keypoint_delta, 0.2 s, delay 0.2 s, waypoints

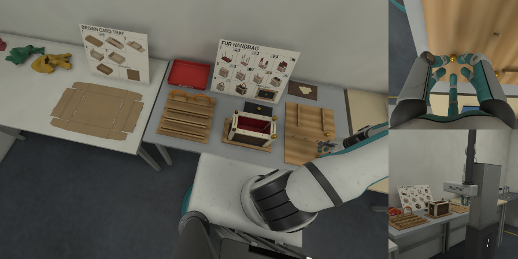R 664 877 237, -1 100 0, 89 1 46, 34, tips 0 -25 147, 24 -8 147, 15 20 147, -15 20 146, -24 -7 147. Base. Camera 938, 0 92 39, 100 0 0

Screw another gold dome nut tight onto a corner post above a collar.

R501504499498500498506499502t500501500i500500500m501501499r500501500l500500499 B500500500
